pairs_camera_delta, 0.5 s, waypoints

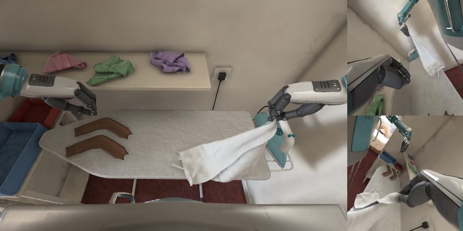R 260 2 403, -23 50 83, -91 -41 -1, 0, tips 15 38 123, 21 49 125, 6 40 121. L -227 -10 412, 23 51 83, -93 36 4, 0, tips 15 -47 122, 21 -59 125, 4 -48 125. Base. Head 0 54. Camera 1587, 0 -58 -81

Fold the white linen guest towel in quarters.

R: position x=+0 y=+0 z=+0 thumb thumb_x=+4 thumb_y=+27 thumb_z=-14 index index_x=-3 index_y=-22 index_z=-12 middle middle_x=-1 middle_y=-2 middle_z=-2 | L: thumb thumb_x=-2 thumb_y=+1 thumb_z=+0 index index_x=+0 index_y=+0 index_z=+0 middle middle_x=+0 middle_y=+0 middle_z=+0 | base forward=+0 left=+0 turn_left=+0.0
